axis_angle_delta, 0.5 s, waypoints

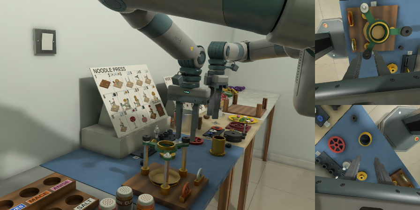R 413 -228 185, -1 0 -100, -63 77 0, 42. L 429 35 163, 0 0 -100, 100 5 0, 38. Base. Camera 151 808 449, 44 -87 -22, -89 -46 5

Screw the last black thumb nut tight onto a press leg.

right position: -3.5 -10.3 -8.9; rotation: 0.01 -0.02 1.00 33.0
left position: 11.1 9.2 2.9; rotation: 0.00 -0.01 1.00 29.8
base: 0.0 0.0 0.0
